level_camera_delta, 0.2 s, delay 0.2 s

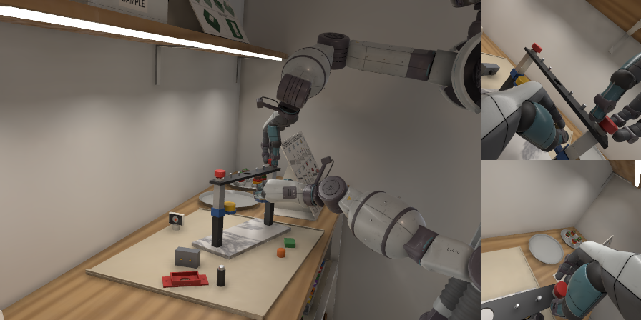R 115 270 1420, 0 100 -1, -18 1 98, 39, tips 21 29 153, 33 87 155, 9 88 155. L 94 359 1379, -34 27 90, 94 1 35, 0, tips 22 -45 153, 24 -71 155, 8 -54 93. Base. Camera 1327, 1 19 98, 100 -5 0

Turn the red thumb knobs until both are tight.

R501495500500472500483t500510500i500492500m500492500 L501500500t500500500i501500500m500500500 B500500500
